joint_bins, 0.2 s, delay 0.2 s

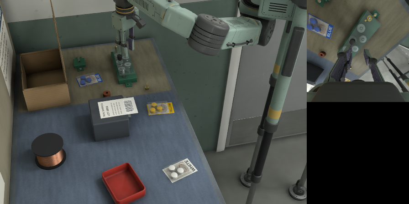R joints -75 111 80 108 -112 -93 -12, 659 137 96, 0 0 -100, -39 -92 0, 33. Torso joints 579. Base. Camera 213 1277 895, 22 -72 -66, -96 -29 0

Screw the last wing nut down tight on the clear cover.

114 126 124 135 128 127 56 71 128 128 128 128
